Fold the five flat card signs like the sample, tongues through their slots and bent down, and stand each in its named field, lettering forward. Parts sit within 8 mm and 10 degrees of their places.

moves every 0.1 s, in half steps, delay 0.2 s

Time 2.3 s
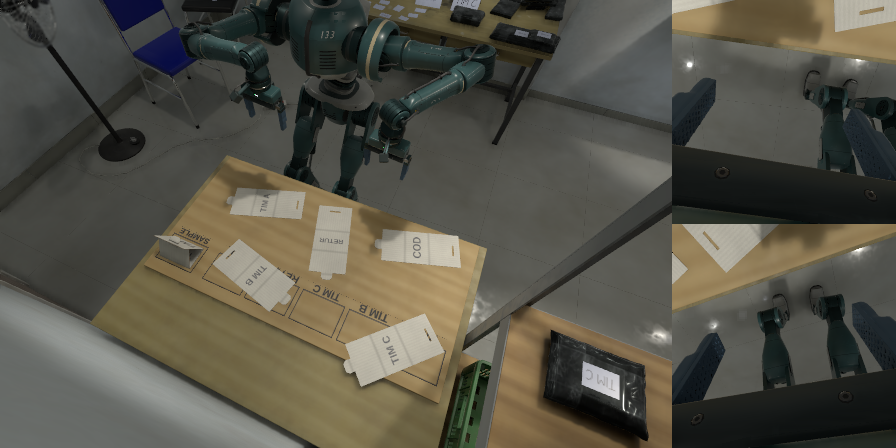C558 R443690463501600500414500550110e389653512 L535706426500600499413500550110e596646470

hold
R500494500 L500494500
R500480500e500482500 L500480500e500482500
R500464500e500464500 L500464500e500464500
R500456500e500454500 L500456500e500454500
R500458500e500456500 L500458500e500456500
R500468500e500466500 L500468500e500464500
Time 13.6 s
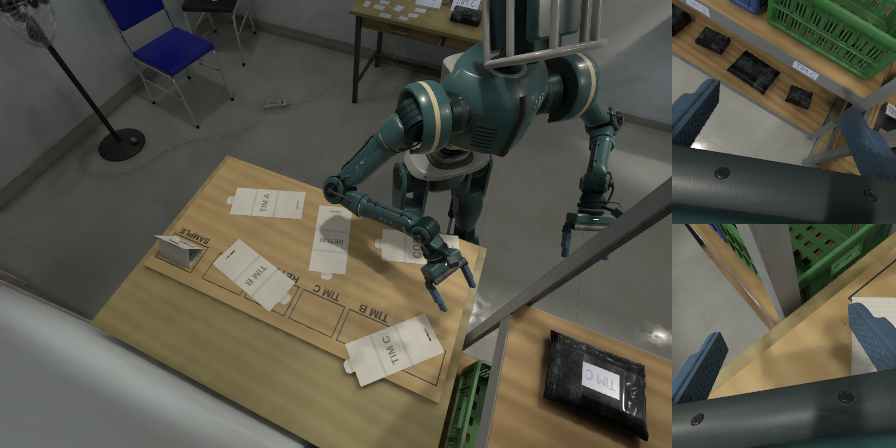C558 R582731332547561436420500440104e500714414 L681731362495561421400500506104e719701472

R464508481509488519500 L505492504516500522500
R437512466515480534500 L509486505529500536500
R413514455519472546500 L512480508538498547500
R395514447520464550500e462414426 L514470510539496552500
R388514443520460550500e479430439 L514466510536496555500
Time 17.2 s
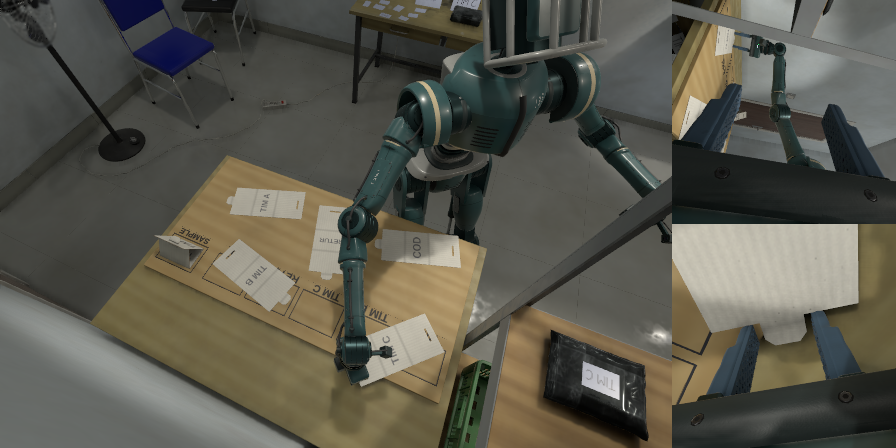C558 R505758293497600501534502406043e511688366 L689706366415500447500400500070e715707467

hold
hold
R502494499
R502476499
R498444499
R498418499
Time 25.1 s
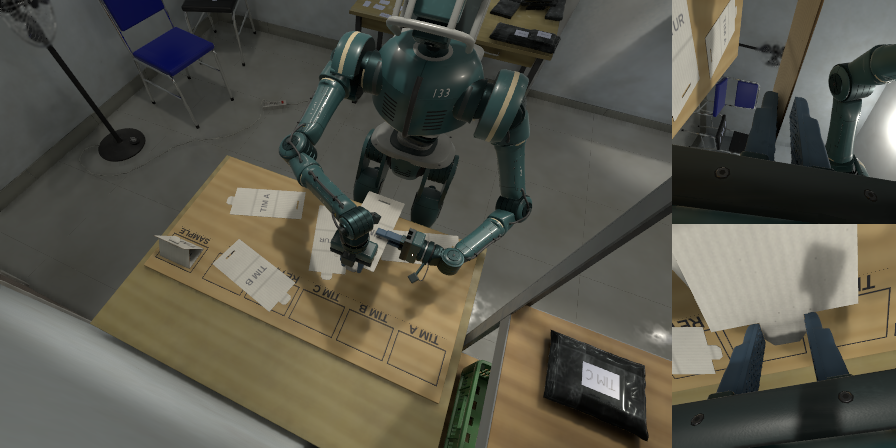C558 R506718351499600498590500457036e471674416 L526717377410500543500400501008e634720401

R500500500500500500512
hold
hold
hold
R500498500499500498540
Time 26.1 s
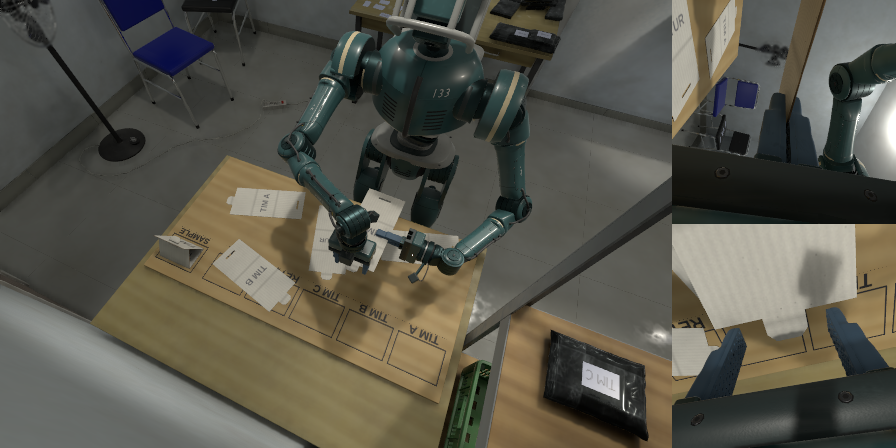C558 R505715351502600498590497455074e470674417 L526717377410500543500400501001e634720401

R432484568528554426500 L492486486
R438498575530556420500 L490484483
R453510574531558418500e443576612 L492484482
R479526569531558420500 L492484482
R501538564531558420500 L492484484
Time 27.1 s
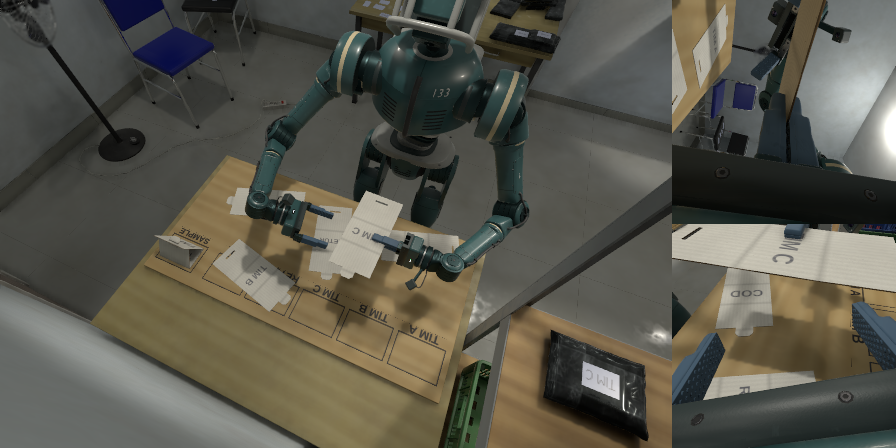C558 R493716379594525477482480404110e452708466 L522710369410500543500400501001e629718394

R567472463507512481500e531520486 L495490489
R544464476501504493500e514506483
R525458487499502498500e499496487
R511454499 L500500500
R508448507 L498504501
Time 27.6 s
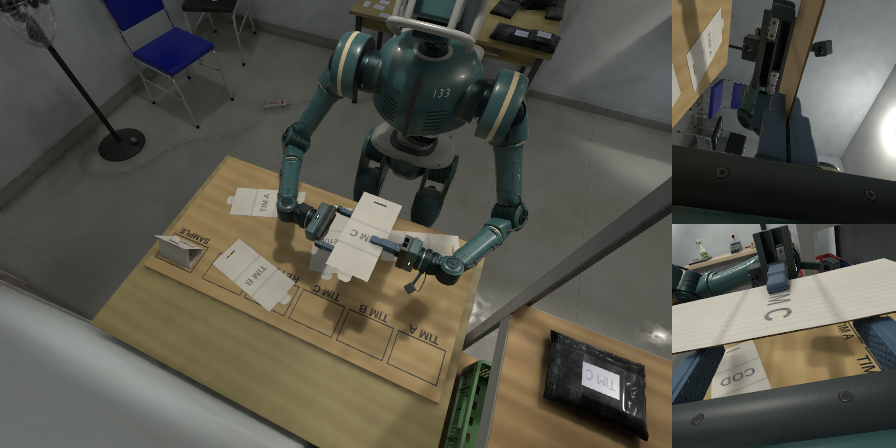C558 R511710371591500458458500409110e462717469 L521707366410500543500400500001e627717392

R508446514
R508450518499498498460
R508462516499500498460 L500506500498498496500
R506470513499500498460
R505482511499500498460
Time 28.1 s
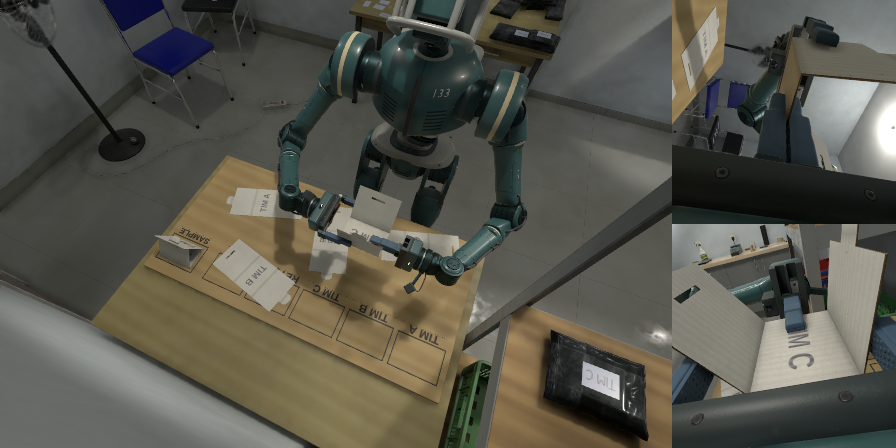C558 R513699373591501458458500409106e459715469 L521706366410498543501400499001e626717392

R503488505499500498490
R501496502500500500467
hold
hold
hold
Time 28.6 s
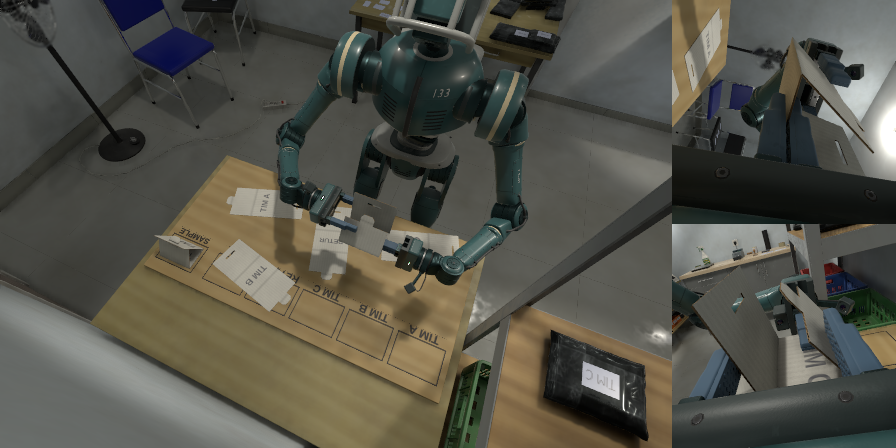C558 R514694375590500457457500410061e458714470 L521707366409500542500400500001e627717392

R500500500
hold
hold
R504500498
R509500496500500500490
hold
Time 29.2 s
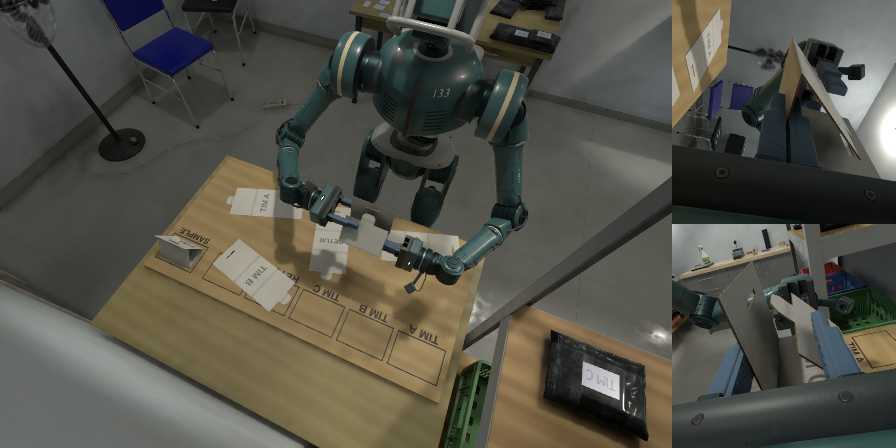C558 R515694375591500458458500409046e458714470 L521707366409500542500400500001e627717392

R505502496
R499502494
R498500490
R495500489
R495500489
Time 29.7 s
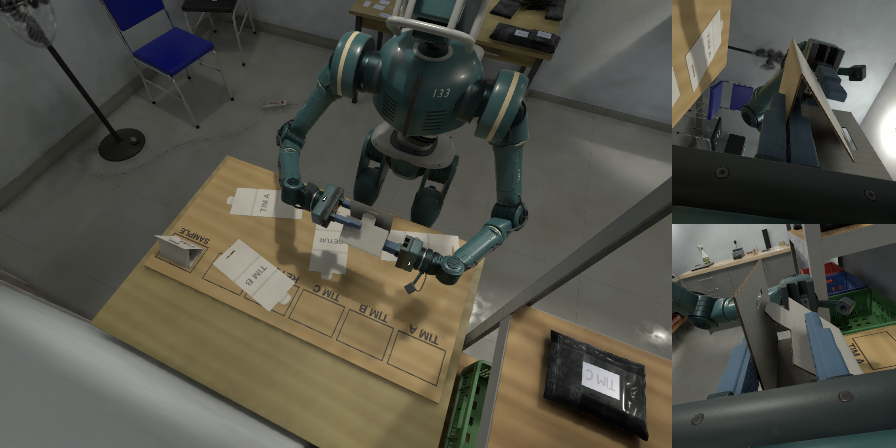C558 R516694374591500458458500409036e458714469 L521707365409500542500400500001e627717392

R495500489
R496500491
hold
hold
hold
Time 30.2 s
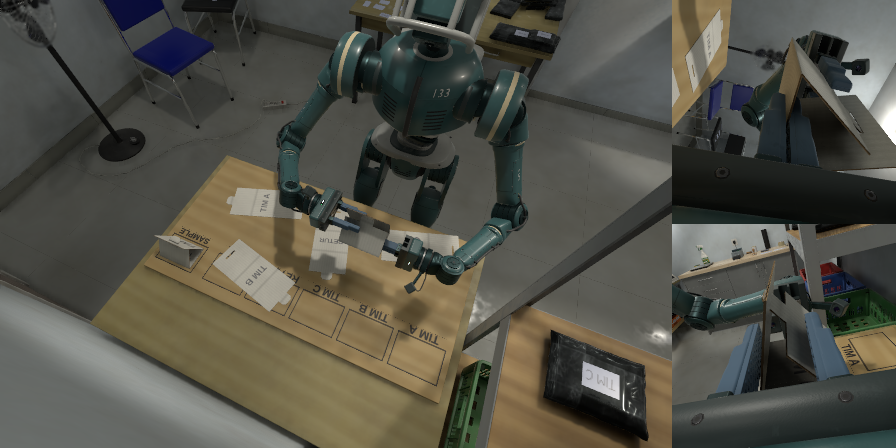C558 R514694371591500458458500409036e458714466 L521707366409500542500400500001e627717392

R499500498
R497500495
R495500489
R494500487
R495500489
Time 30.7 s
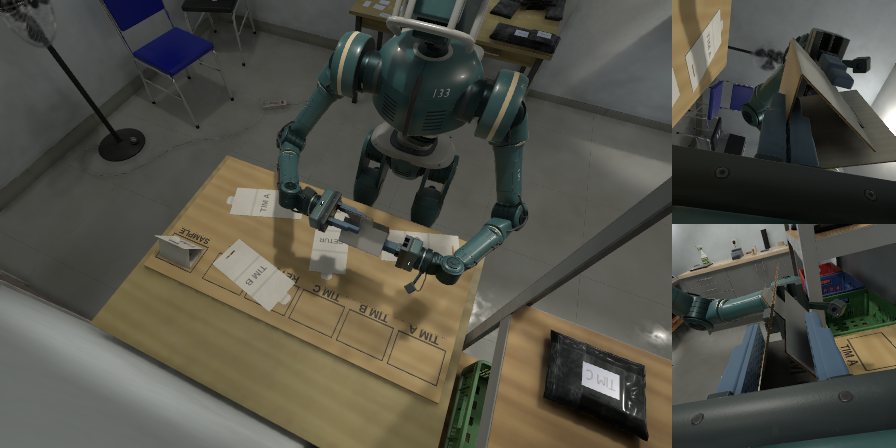C558 R514694371591500458458500409036e459714466 L521707366409500542500400500001e627717392

R496500491
hold
hold
R497496499500500500500
R495492498500498500510 L498502501498500501500
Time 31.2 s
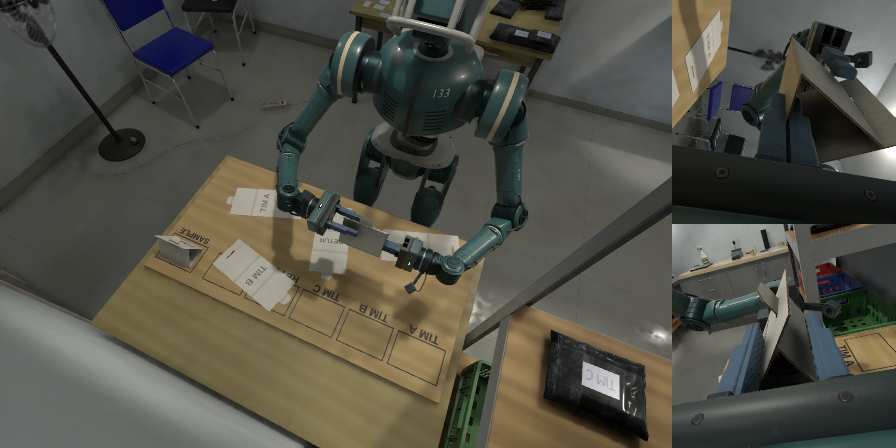C558 R513694368591500458458500409036e459714464 L521707365409500542500400500001e627717392

R488478497499498503500 L496504495496496500500
R482464499500498504500e475474489 L491506489494492501500
R475452498505506515500 L489506485492488502500
R473454495512516525466 L485508483492484502500
R481470491518528536500 L485510481492482502500
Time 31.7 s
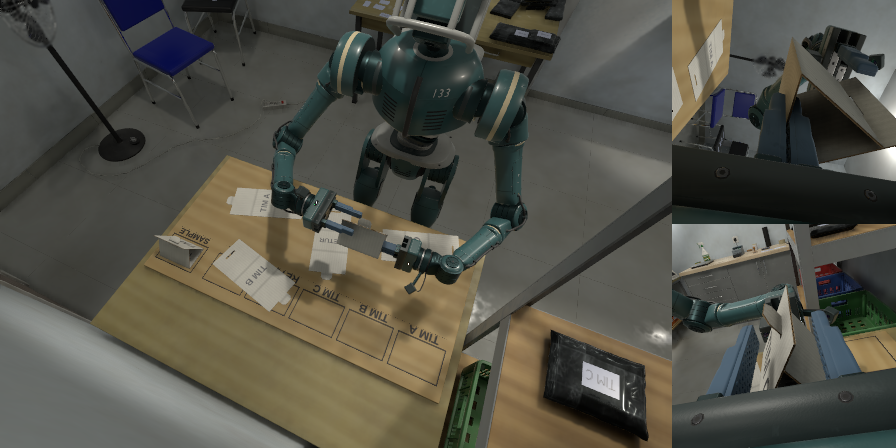C558 R510688368591503458458499409046e456711462 L519708364408501538501400503001e627717392

R491492489524538542500 L483510482492484502500
R498508490524546544500 L483510482490484502500
R500516491523550540500 L485510481490482502500
R499516494513554527500e492478484 L485510481490482502500
R497514493501556513500e513514490 L483510482490482502500
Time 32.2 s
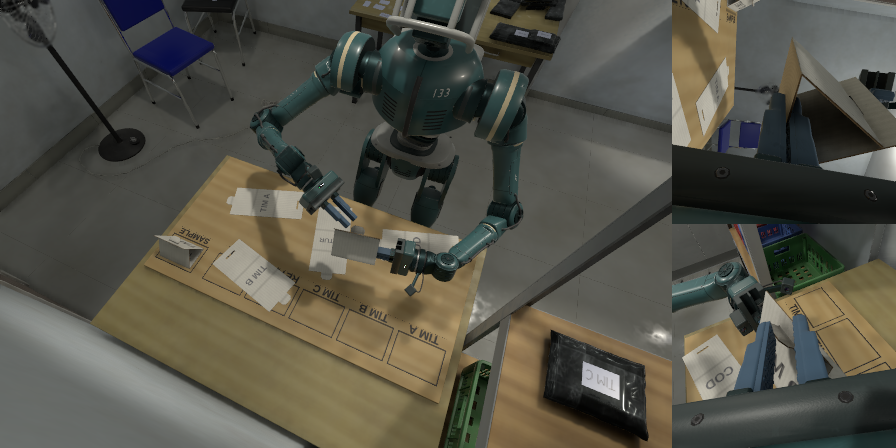C558 R507685366566542437432496426013e442693462 L515710359403501524501401512001e625719395

R497512495490560498500e530548499 L483510482490482502500
R494508496481562487500e547574507 L484510483492484502500
R490508498476560480500e563588513 L485510483492484502500
R485506496476556480500 L485510483492484502500
R483504497482544484500 L488506488494488501500
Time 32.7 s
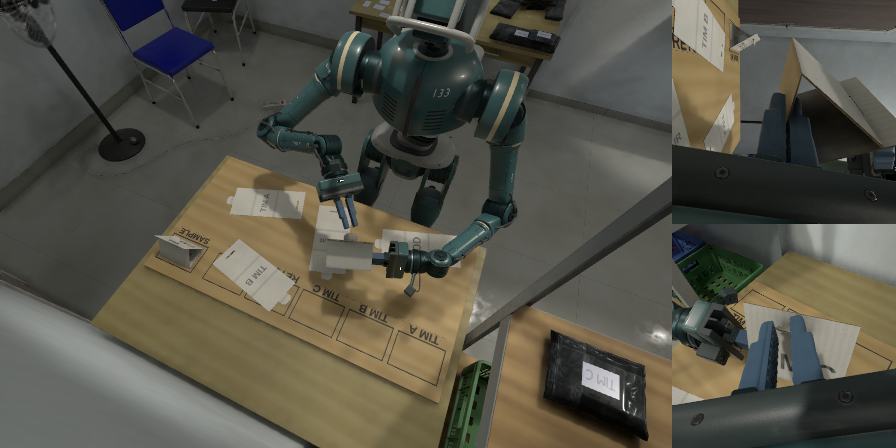C558 R506688364523540411405492471012e446699461 L510713354400501508501402520001e623722398

R486504498489530490500 L492506493496492500500
R490502498496514495500
hold
R497500499500502500500
R500500500
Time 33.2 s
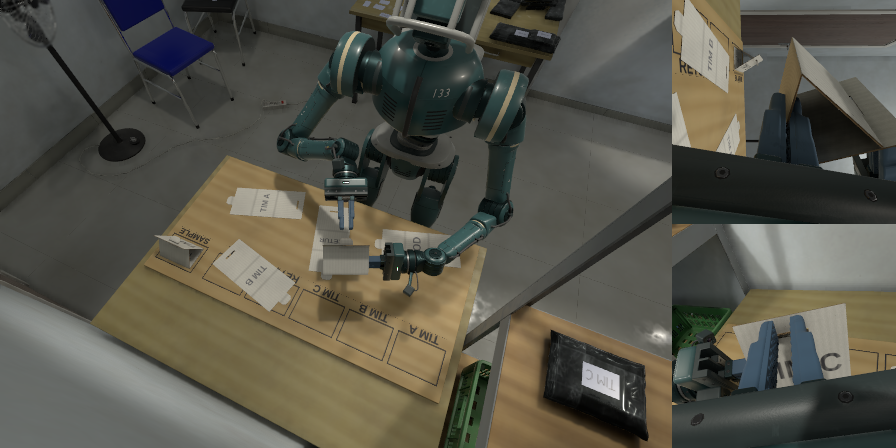C558 R503689364500528404400500500012e459713463 L508714352400500500500403525001e621723400

hold
hold
hold
R500504485
R500508471
R501510464
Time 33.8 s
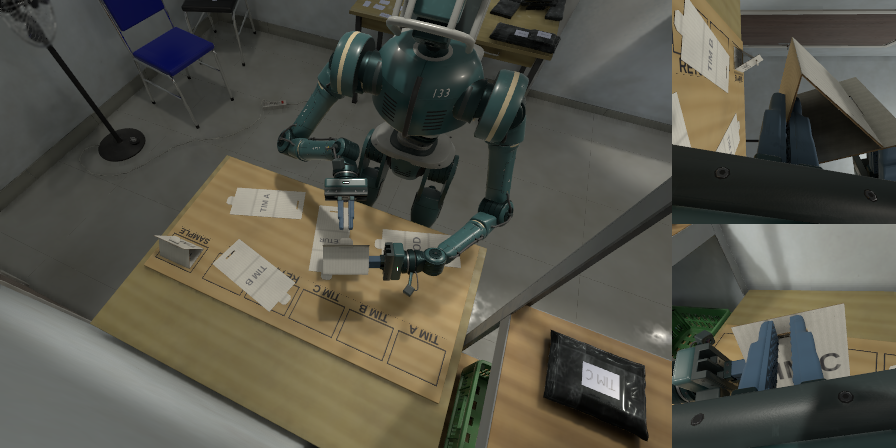C558 R503689364500528404400500501012e460714462 L508714352400500500500403525001e621723400

R501512469
R501514484
R501518502
R501520511
R501522511
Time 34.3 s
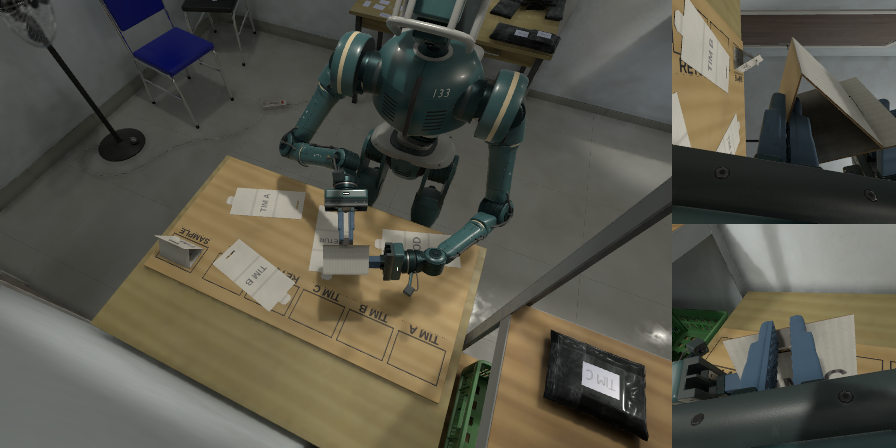C558 R503692357499528404400500501012e462714459 L508714352400500500500403525001e621723400

R499524507
R499526503
R500528496 L499496498501500502500
R500524491
R500514491
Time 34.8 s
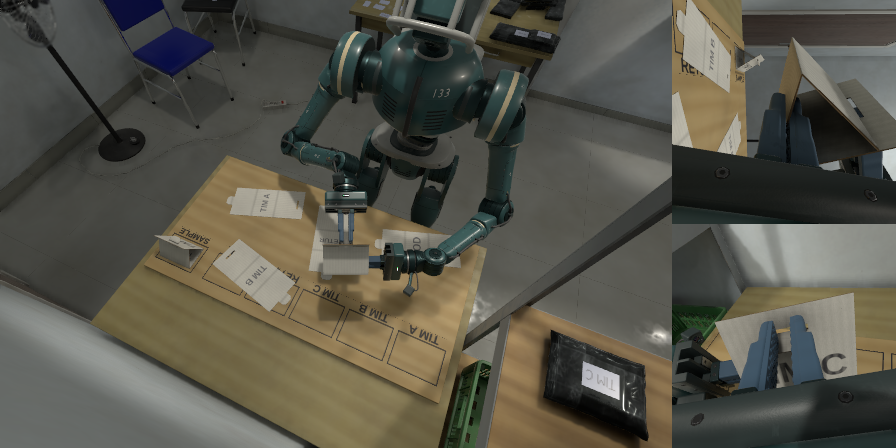C558 R503697359500527404400500501012e462716464 L508715352400501500499403525001e621723400

R499506494e494494496
R499500494e493494494
R499498494500500500534
R500496496
R501496497
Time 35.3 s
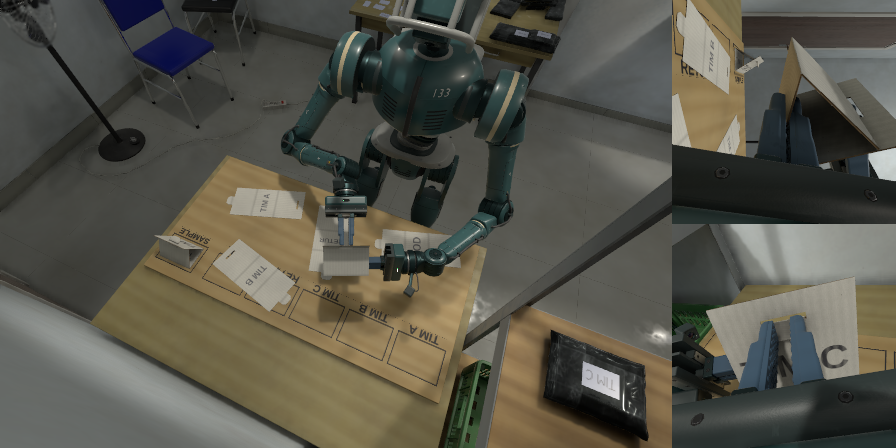C558 R503700357500527404400500500012e462716464 L508715351400501500499403524001e621723400

hold
hold
hold
hold
R499498498
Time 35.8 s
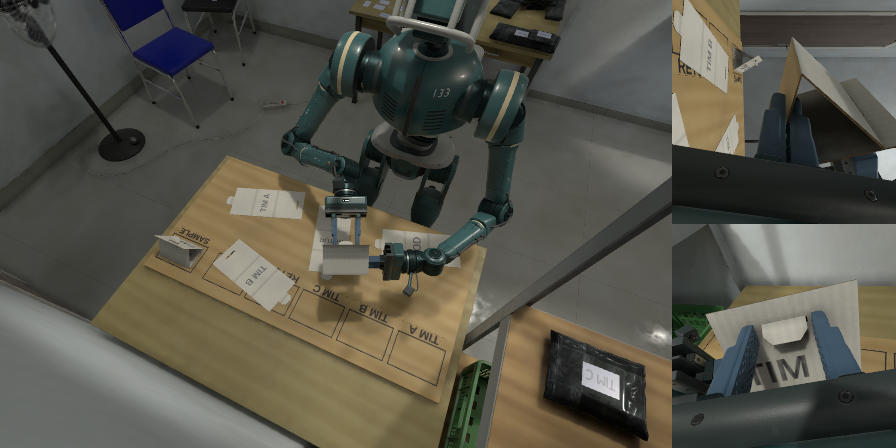C558 R503699357500527404400500500046e462716464 L508714352400500500500403524001e621723400

R500496496
hold
R501496497
R499498498500500500486
R499498498
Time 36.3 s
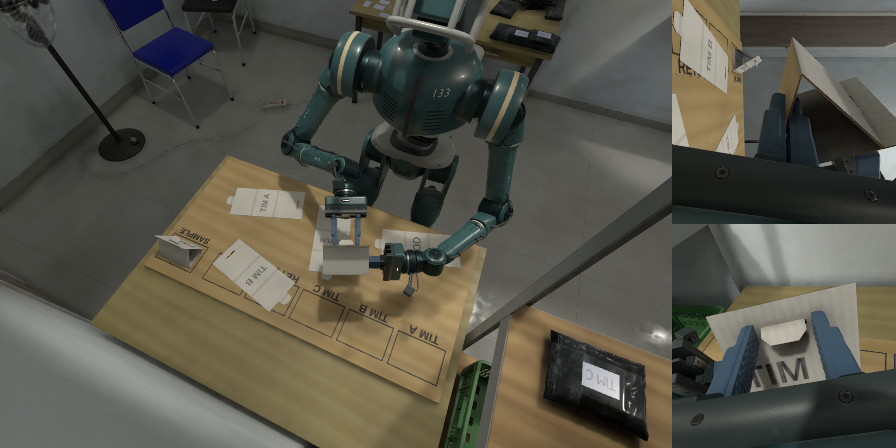C558 R503699356500527404400500501046e462716463 L508714352400500500500403524001e621723400

hold
hold
hold
hold
R500500500500500500496 L501500502500500500521
hold
